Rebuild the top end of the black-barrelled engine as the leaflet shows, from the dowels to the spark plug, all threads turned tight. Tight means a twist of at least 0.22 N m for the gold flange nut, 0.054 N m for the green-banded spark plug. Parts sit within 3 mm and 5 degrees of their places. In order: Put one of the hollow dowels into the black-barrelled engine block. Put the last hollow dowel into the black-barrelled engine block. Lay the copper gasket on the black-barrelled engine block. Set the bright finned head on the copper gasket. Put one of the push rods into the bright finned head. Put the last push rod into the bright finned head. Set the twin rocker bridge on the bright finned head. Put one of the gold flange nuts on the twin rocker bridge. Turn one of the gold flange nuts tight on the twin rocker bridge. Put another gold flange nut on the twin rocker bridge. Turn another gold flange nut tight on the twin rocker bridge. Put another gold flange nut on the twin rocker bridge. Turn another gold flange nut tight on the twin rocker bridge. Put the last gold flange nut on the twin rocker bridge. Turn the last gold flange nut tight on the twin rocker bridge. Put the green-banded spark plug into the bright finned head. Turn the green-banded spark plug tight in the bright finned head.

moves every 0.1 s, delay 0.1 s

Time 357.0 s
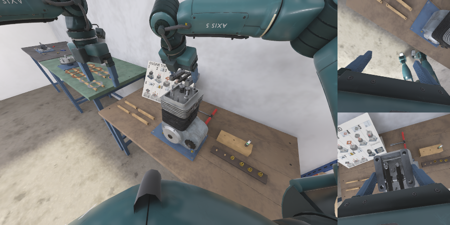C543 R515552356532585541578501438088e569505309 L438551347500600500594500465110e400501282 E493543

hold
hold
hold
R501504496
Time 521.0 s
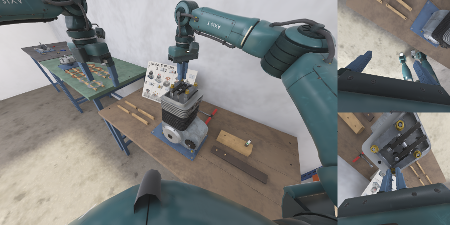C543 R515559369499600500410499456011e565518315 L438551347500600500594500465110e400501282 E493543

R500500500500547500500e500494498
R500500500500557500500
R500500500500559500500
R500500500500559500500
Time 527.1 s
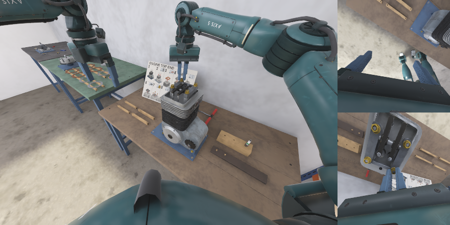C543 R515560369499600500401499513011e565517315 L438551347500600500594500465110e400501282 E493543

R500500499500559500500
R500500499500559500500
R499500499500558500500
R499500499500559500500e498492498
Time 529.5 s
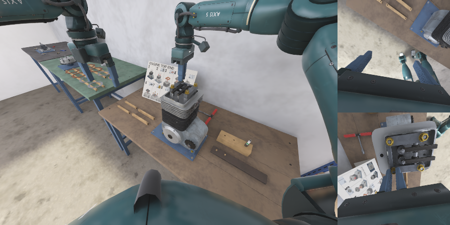C543 R514560369499600499444499417011e560503310 L438551347500600500594500465110e400501282 E493543

hold
hold
hold
R500500500500499500511
hold
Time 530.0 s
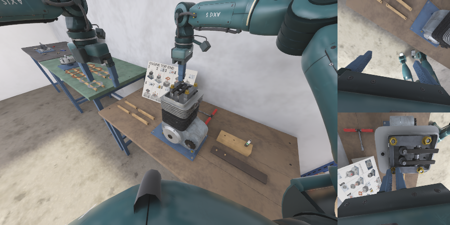C543 R514560369499600499456499410011e560504310 L438551347500600500594500465110e400501282 E493543

hold
hold
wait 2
R501490499
R505479498500498500500
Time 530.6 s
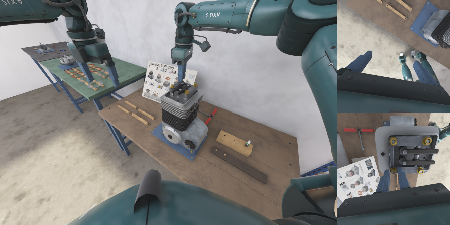C543 R514560369499600499457499410022e560504310 L438551347500600500594500465110e400501282 E493543

R515474494500491500500
R529478488500484500500
R544490482500478500500
R553504478500475500500
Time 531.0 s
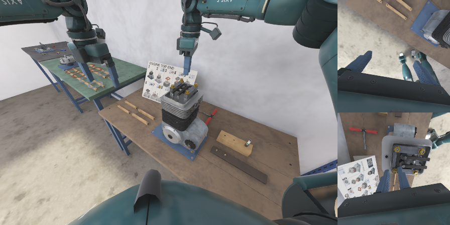C543 R521550366499600500469499405022e567499306 L438551347500600500594500465110e400501282 E493543

R556515476499470500500
R555522476499465499500
R553527478499462499500
R551531479499459500500
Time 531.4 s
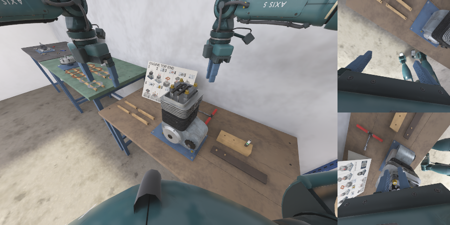C543 R544556356500600500513500401022e592502298 L438551347500600500594500465110e400501282 E493543

R549534479499457500500
R547535480500456499500
R545537481500456499500e534527472
R545540482499456500500e530527471
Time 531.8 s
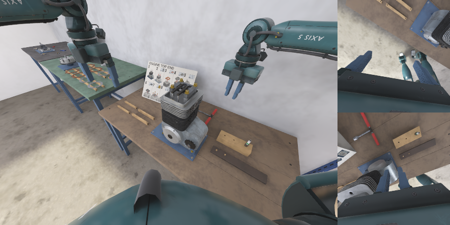C543 R566570346500600500570500429022e612514287 L438551347500600500594500465110e400501282 E493543

R543542483499458500500e526531472
R541545483499460500500e523535472
R539547483499464500500
R536548484500468500500
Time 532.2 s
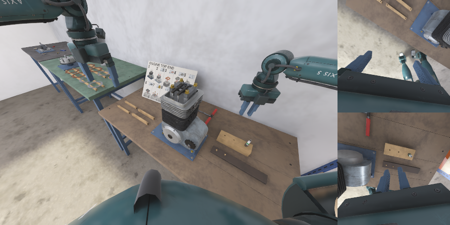C543 R585589337500600500599500485022e623528274 L438551347500600500594500465110e400501282 E493543

R532548486500473500500
R529546488500477500500
R522536492500483500500
R513524494500489500500
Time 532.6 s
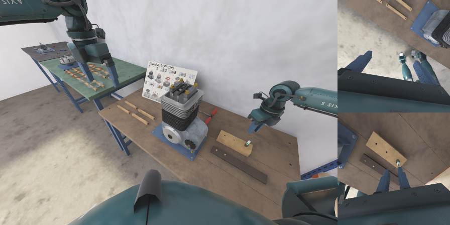C543 R600610331500600500596500528022e628537264 L438551347500600500594500465110e400501282 E493543

R506511497
R502503499
hold
hold
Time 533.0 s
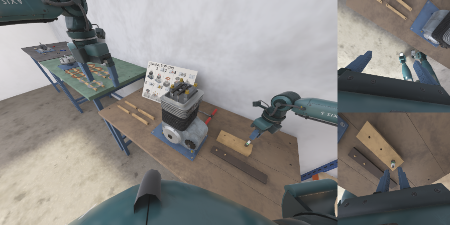C543 R604617329500600500593500537022e629538262 L438551347500600500594500465110e400501282 E493543

hold
hold
R499500501
hold
R500500500
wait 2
R500508500
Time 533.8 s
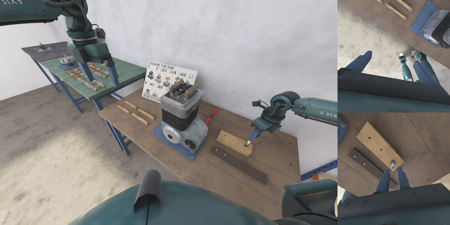C543 R603617329500600500593500537022e628538263 L438551347500600500594500465110e400501282 E493543

R499517500
R499521500
R499519500e499505506
R499514500e499506503 Le500502500
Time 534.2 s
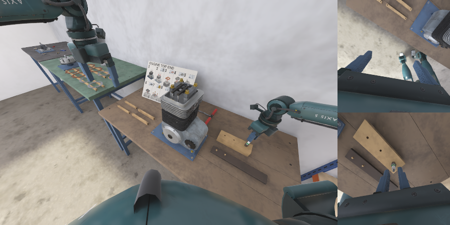C543 R603623329500600500593500537022e628538265 L438551347500600500594500465110e400501282 E493543

R499508500
R500503500
hold
hold
